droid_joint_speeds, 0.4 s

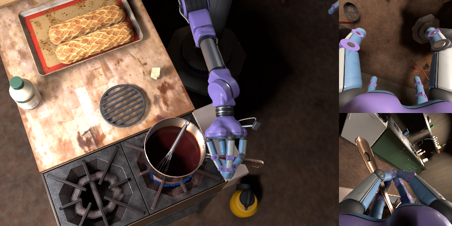R joints 52 -9 52 -13 -35 111, 1000 -177 211, 97 -5 -25, -3 -100 8, 0, tips 0 -6 177, 6 6 179, -7 5 180, -15 -8 183. L joints -6 132 121 147 -76 136, 445 405 242, 0 0 -100, 0 -100 0, 195, tips 0 110 179, 110 0 179, 0 -110 179, -110 0 179. Camera 1261 -425 1494, -35 6 -93, 10 99 2

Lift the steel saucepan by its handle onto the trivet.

[0.03, 0.00, -0.02, 0.02, -0.07, -0.03, 1.00, 0.000, 0.000, 0.000, 0.000, 0.000, 0.000, 0.000, 0.000, 0.000, 0.000, 0.000, 0.000, 0.00, 0.00, 0.00, 0.00, 0.00, 0.00, 0.00, 0.000, 0.000, 0.000, 0.000, 0.000, 0.000, 0.000, 0.000, 0.000, 0.000, 0.000, 0.000]
